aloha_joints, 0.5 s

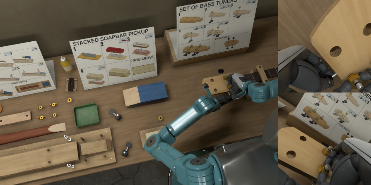R joints 80 34 -88 130 38 -95 104, 419 -83 153, 2 12 -99, 99 -15 0, 8, tips 17 30 106, 18 62 108, 6 44 70. L joints 34 23 -54 119 51 -67 168, 372 -76 132, 18 -98 -10, 3 -9 100, 0, tips 15 -39 124, 24 -54 126, 6 -55 125. Torso joints 358. Base. Camera 56 447 1273, 36 -7 -93, -20 -98 0
[0.589, 0.399, -0.946, 2.086, 0.883, -1.176, 2.927, 0.00, 0.015, -0.039, 0.124, 0.024, -0.054, 0.126, 0.006, -0.055, 0.125, 1.388, 0.599, -1.541, 2.273, 0.658, -1.656, 1.807, 0.08, 0.017, 0.030, 0.106, 0.018, 0.062, 0.108, 0.006, 0.044, 0.070, 0.358, 0.000, 0.000, 0.000]

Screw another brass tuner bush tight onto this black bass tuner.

[0.590, 0.399, -0.946, 2.085, 0.883, -1.175, 2.926, 0.00, 0.017, -0.054, 0.118, 0.022, -0.045, 0.122, 0.006, -0.049, 0.123, 1.375, 0.543, -1.526, 2.255, 0.663, -1.776, 1.911, 0.12, 0.016, 0.027, 0.106, 0.018, 0.066, 0.108, 0.006, 0.044, 0.069, 0.358, 0.000, 0.000, 0.000]
